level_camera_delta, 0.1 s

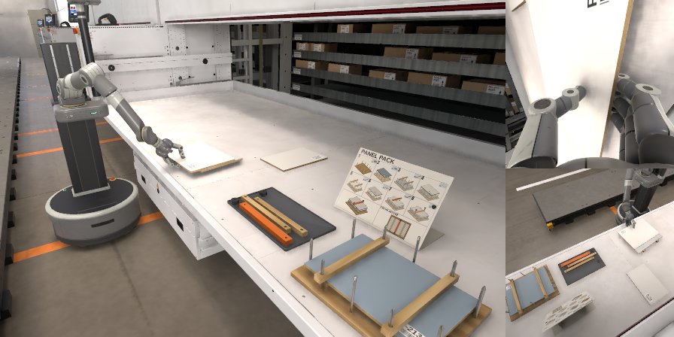R -452 740 1894, 56 71 43, -56 71 -42, 21, tips 0 -19 175, 30 26 178, 0 26 178, -30 27 178. Base. Camera 1342, -1 39 92, 100 1 0

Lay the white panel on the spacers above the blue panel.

R500500500500500500481t500518492i500490497m500489497r500490497 B500500500
